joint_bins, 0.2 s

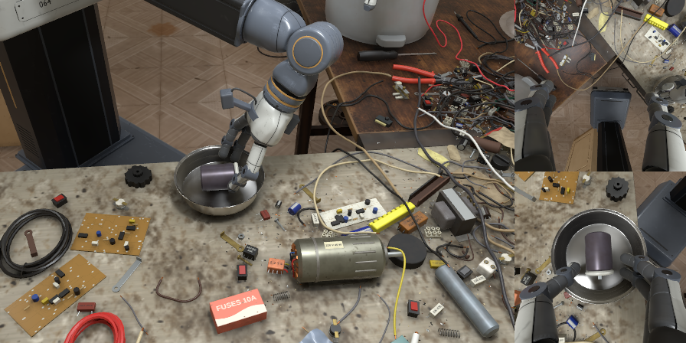R joints -8 80 211 -16 -103 -126, 584 -156 55, -33 -32 -89, -70 71 1, 57, tips 0 -37 145, 12 36 147, -12 36 147. L joints -2 104 211 0 -104 92, 664 152 285, 0 0 -100, 0 -100 0, 126, tips 0 75 145, 12 -74 147, -12 -74 147. Torso joints 557. Camera 970 -624 617, -43 59 -69, 79 61 4

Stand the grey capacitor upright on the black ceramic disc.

128 126 128 128 130 128 116 128 128 128 128 128 128 128 128 128 128 128 128 128 128 128 255 128 128 128 128 128 128 128 128 128 128
